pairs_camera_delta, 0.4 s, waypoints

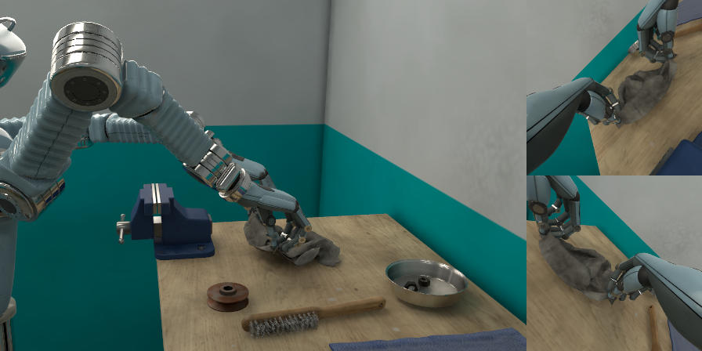R 32 133 1114, -3 96 28, 90 -10 43, 0, tips 16 80 126, 24 92 127, 6 92 127, -11 90 123, -28 93 106. L -18 82 1287, -1 96 28, -100 -4 9, 0, tips 15 -80 126, 25 -92 127, 6 -94 127, -11 -90 122, -28 -93 106. Camera 500, 3 -96 -27

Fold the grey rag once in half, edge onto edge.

R: position x=+32 y=-16 z=-23 rotation rx=+0.4 ry=-11.9 rz=-3.8 grip=+1 thumb thumb_x=+1 thumb_y=+17 thumb_z=-7 index index_x=-2 index_y=-9 index_z=-3 middle middle_x=+0 middle_y=-7 middle_z=-2 ring ring_x=+0 ring_y=+0 ring_z=+0 little little_x=+0 little_y=+0 little_z=+0 | L: position x=-14 y=-17 z=-20 rotation rx=-0.2 ry=-0.7 rz=-1.3 thumb thumb_x=+3 thumb_y=-15 thumb_z=-6 index index_x=-2 index_y=+8 index_z=-2 middle middle_x=-1 middle_y=+7 middle_z=-2 ring ring_x=+0 ring_y=+1 ring_z=+0 little little_x=+0 little_y=+0 little_z=+0
